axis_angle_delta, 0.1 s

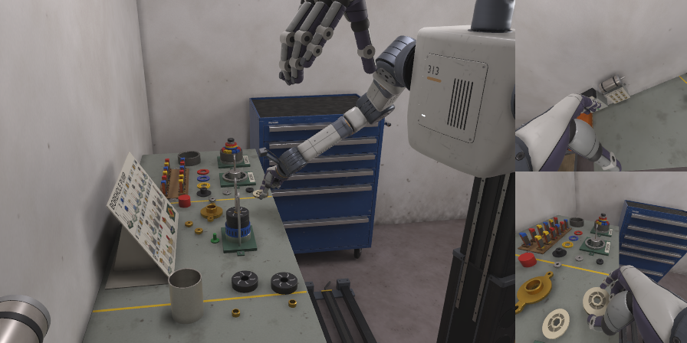R 258 -678 895, 43 -19 -88, -39 -92 1, 34, tips 15 13 124, 15 81 125, 6 43 66, -10 41 59, -21 40 54. L 530 191 1496, 0 0 -100, -100 0 0, 96, tips 15 12 123, 21 -106 124, 4 -106 125, -13 -107 122, -28 -104 102. Base. Camera 823 665 1589, -35 -85 -39, -92 38 -1

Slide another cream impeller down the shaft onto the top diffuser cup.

right position: 2.5 3.7 3.1; rotation: 0.17 0.01 0.99 1.5; gripper: 1.9; thumb: 0.0 0.5 0.0; index: 0.0 -0.5 0.0; middle: 0.0 0.0 0.0; ring: 0.0 0.0 0.0; little: 0.0 0.0 0.0
left position: 0.0 0.0 0.0
base: 0.0 0.0 0.0
